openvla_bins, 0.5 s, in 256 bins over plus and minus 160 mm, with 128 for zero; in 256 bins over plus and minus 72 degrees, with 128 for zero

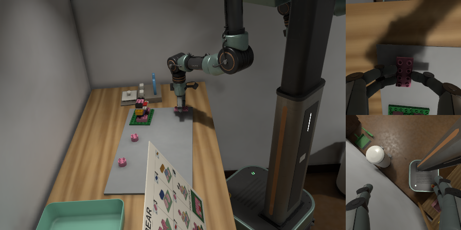R 588 -277 1528, 33 89 32, -69 46 -56, 126, tips 0 -75 146, 12 74 147, -12 74 147. L 38 -29 1515, 7 83 56, -7 56 -82, 25, tips 0 23 129, 12 -19 131, -12 -19 131. Base. Camera 839, -7 -84 -54

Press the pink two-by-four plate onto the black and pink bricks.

128 128 128 128 128 128 255 128 128 128 128 128 128 128 128 128 54 91 100 123 67 88 21 128 125 127 128 130 128 128 130 128 128 128 128
